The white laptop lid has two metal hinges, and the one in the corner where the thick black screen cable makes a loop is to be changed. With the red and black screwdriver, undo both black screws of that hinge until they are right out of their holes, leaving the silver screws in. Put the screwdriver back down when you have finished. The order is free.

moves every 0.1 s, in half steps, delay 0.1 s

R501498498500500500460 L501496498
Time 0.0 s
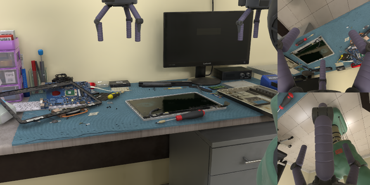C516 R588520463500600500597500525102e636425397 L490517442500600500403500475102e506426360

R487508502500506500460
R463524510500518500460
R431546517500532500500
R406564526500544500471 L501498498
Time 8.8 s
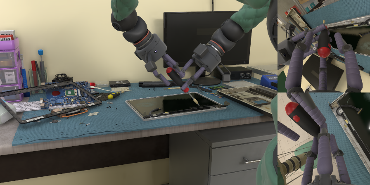C516 R536558478431570483476500597029e618467426 L528549474562575521426566483051e502456388

L502498496501500503460
L502498496501500503460
L502496496500500500460
L501496498500500500500
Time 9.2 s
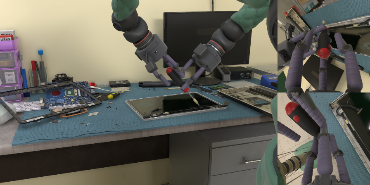C516 R536558478431570483476500597029e618467426 L529549474562576522426565484049e502455387

L501496498500500500460
L501496498500500500473
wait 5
R501498498500500500519
hold
hold
hold
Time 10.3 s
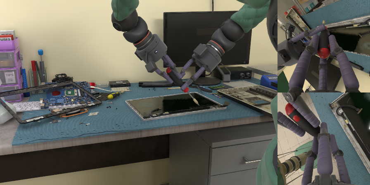C516 R536558478431570483476500597029e618468426 L529549474562576521426565483025e502455388

hold
hold
hold
hold
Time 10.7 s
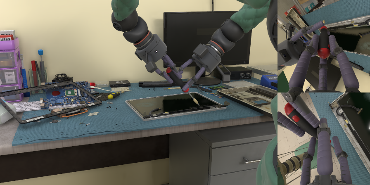C516 R536558478431570483476500597048e618468426 L529549474562576521426565483025e502455388

R504496497
R505498498
R512494499
R520484502
R533468506
R547452510
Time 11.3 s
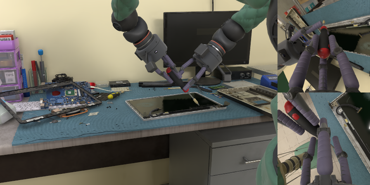C516 R537557479431570483476500597048e618467426 L529549474562576521426565483025e502455388

R550448513507492495503 L496492500508512507500
R543454514520482488500 L481482501524532518500
R524468518534466480500 L466472504542558532500
R504482527545454472500 L451462506556582544500
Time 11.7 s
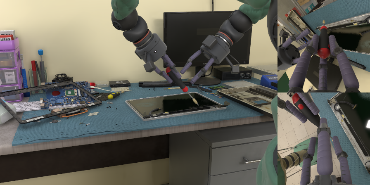C516 R544551481433572483472497596049e623462425 L528548474561577521423563490025e503455387

R483494536548448469500 L444458506561600551500
R467506539543450471500 L443460508561610556500
R461512538534458475500 L446464507558616556500
R463514530524468481500 L450468509554620556500
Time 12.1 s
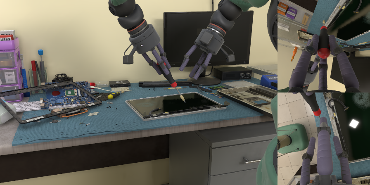C516 R543549486449585487447481583051e615463424 L519543476550585519420537547025e503452386

R473510520516480488500 L457472508547624555500
R486504509510490494500 L461478509543626555500
R495500502 L468486508537630554500
L475490509531632553500
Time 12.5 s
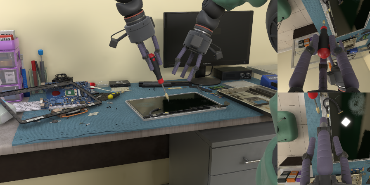C516 R538552490458590489434478572051e607469425 L512539477534593515465497594025e506450387

L479498509523634551500
L487506511517634548500
L494514511512636545500
L502522508507636545500
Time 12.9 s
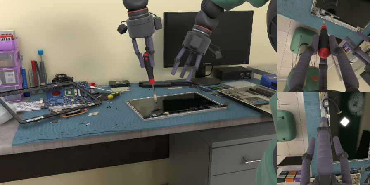C516 R537552490459591490434477571051e607469425 L508539479516598511540483590025e510451389

L506528506502620538500
L506532506501590528500
L504530502499556518500
L502520501500528509500
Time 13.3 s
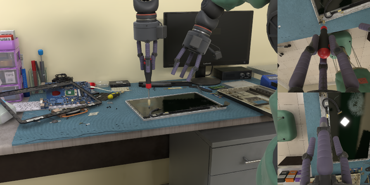C516 R537552490459591490434477571051e607469425 L508543481501600508589496544025e514453393

hold
hold
hold
hold
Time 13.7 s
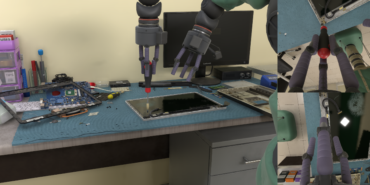C516 R537552490459591490434477571051e607469425 L508546481498600508594499533025e515454394

L501504498500510500500
L500512500500518500500
L500514500
L500510500500510500500
hold
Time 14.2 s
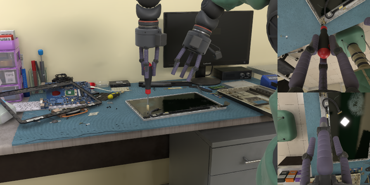C516 R537552490459591490434477571051e607469425 L508548481498600508596499527025e515455394

hold
hold
L503498499
hold
L503500499
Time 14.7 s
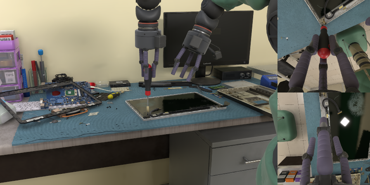C516 R537552490459591490434477571051e607469425 L508549481499600508597499525025e515455395

L501502498
L501508498
L501514498
L502518496
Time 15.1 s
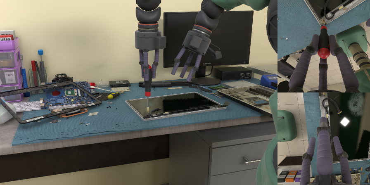C516 R537552490459591490434477571051e607469425 L508550482499600508597499525025e515456395

L502524496500492500500
L502528496501452498500
L502528496501404494500
L502528496500366491500
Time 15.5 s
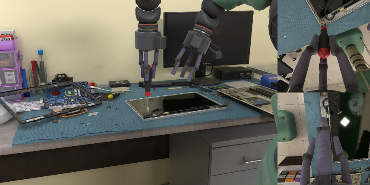C516 R537552490459591490434477571051e607469425 L507550482499600508593498537025e514457395

L502528496501348489500
L502528496502342488500
L503528495502340488500
L503528495500340487500
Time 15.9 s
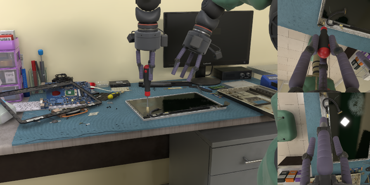C516 R537552490459591490434477571051e607469425 L507550482498600509537493593025e515457395

L504528493500338487500
L504528493500338487500
L506528494500338487500
L506526494502338488500
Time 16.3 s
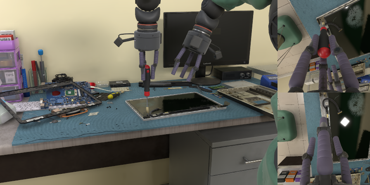C516 R537552490459591490434477571051e607469425 L507550482498600508451492587025e515458395

L506524494503338486500
L506524494503338486500
L504522493503338486500
L504520493502338488500
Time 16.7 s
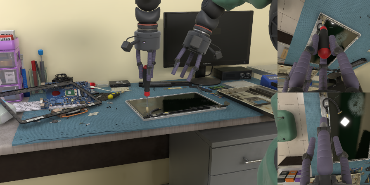C516 R537552490459591490434477571051e607469425 L507550482498600508401497517025e515458395

L504518493502340488500
L506518494502340488500
L506516494502338488500e501510507
L505516496502338488500e500510509
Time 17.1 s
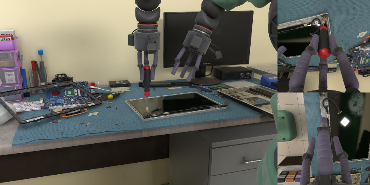C516 R537552490459591490434477571051e607469425 L507550482498600508424504435025e515458395

L505514496502338488500
L505514496503338486500
L505514496503338486500
L505514496503340486500
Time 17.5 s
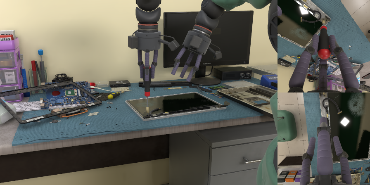C516 R537552490459591490434477571051e607469425 L507550482498600508503508400025e515458395

L505512496502348488500
L505502496503388490500
L505492496502442496500
L504488497502520501500
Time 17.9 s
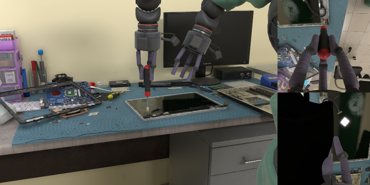C516 R537552490459591490434477571051e607469425 L507550481498600507571507430025e515459395

L504486497499586506500
L502486496497630510500
L500492496496650512500
L499496497498656512500
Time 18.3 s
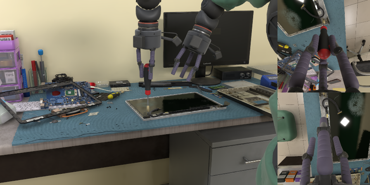C516 R537552490459591490434477571051e607469425 L508549481498600508534508406025e515457394

L501496498498658512500
L501496498498660512500
L501496498498660512500
L500496500498660512500
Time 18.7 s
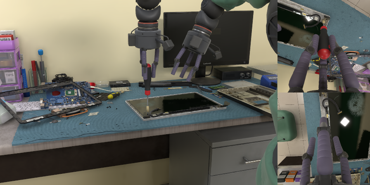C516 R537552490459591490434477571051e607469425 L507549481498600508450506414025e515457394

L500496500498660512500
L501498498498660512500
L503496499498660512500
L503496499498660512500
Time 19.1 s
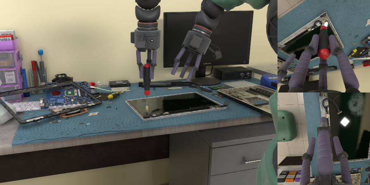C516 R537552490459591490434477571051e607469425 L507549481498600508401500484025e515457394

L503496499498660512500
L503496499498660512500
L503496499498660512500
L504496497498660512500
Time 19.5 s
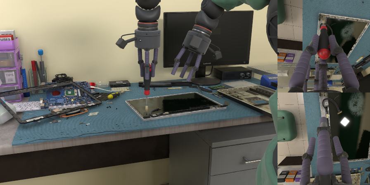C516 R537552490459591490434477571051e607469425 L507549482498600508425494566025e515456395

L504496497498660512500
L502498496498660512500
L502498496498660512500
L502498496498660512500
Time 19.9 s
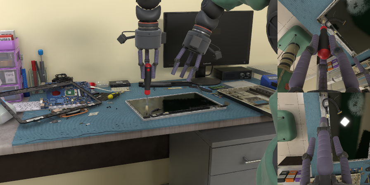C516 R537552490459591490434477571051e607469425 L508549482498600507504493600025e515456395

L502498496498660512500
L502498496498660512500
L502498496498652512500
L501498498498612508500
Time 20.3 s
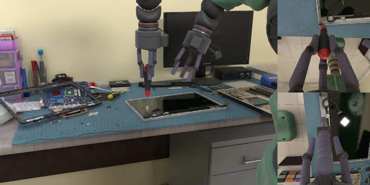C516 R537552490459591490434477571051e607469425 L508549481498600508580497560025e515456395

L501496498500564504500
hold
hold
hold
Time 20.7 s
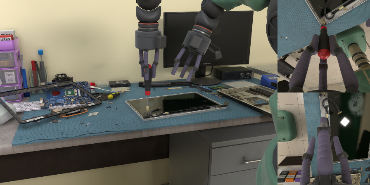C516 R537552490459591490434477571051e607469425 L508549481498600508596500527025e515456395

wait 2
L502496496
L503498495
hold
L502502496500502500500
L502508496
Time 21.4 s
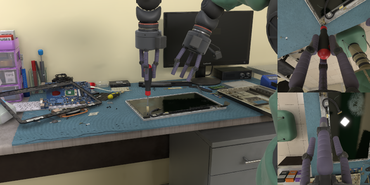C516 R537552490459591490434477571051e607469425 L508549481498600508596500526025e514455395

L504514497500494500500
L503510499501454498500
L503510499501408494500
L503510499501374489500
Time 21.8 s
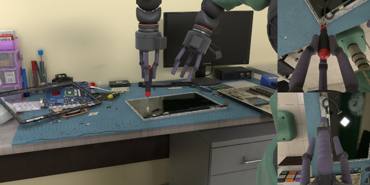C516 R537552490459591490434477571051e607469425 L508550481498600508595499531025e514456395

L503510499501356489500
L503510499501350489500
L503510499503348490500
L503510499503348490500
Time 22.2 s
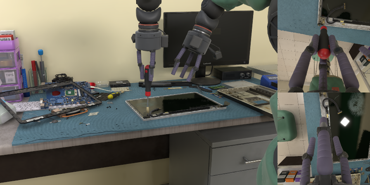C516 R537552490459591490434477571051e607469425 L508550482499600508550494586025e515457395

L500510500504348488500
L500510500502348488500
L500510500502346488500
L501510498502346488500
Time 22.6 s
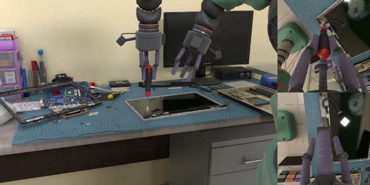C516 R537552490459591490434477571051e607469425 L508550482498600508470492595025e515457395

L501510498503346490500
L500510496503348490500
L500510496502348488500
L500510496502348488500
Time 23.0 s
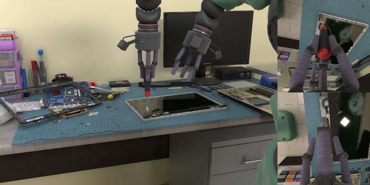C516 R537552490459591490434477571051e607469425 L507550482498600508409495541025e515458395

L500510496502346488500
L500510496502346488500
L501512494503346490500
L503512495503348490500
